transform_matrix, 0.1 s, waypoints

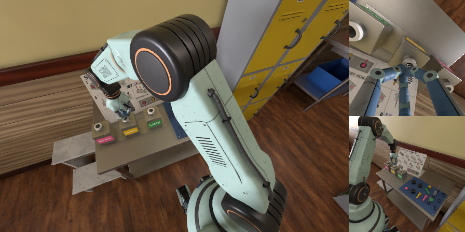R 470 280 154, 1 0 -100, -8 100 0, 0, tips 0 -12 147, 1 1 143, -10 -3 147. Base. Head -21 57. Camera 38 184 703, 51 -20 -84, -36 -93 0
matrix: -0.997 -0.079 0.011 0.470 -0.079 0.997 0.005 0.280 -0.011 0.004 -1.000 0.154; gripper: 0.000; thumb: 0.000 -0.012 0.147; index: 0.001 0.001 0.143; middle: -0.010 -0.003 0.147
base: 0.000 0.000 0.000
head: -0.371 0.991

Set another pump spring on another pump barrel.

matrix: -0.997 -0.081 0.008 0.469 -0.081 0.997 0.004 0.282 -0.008 0.003 -1.000 0.143; thumb: 0.000 -0.007 0.145; index: 0.003 0.002 0.144; middle: -0.002 0.001 0.144
base: 0.001 0.000 0.000
head: -0.368 0.987
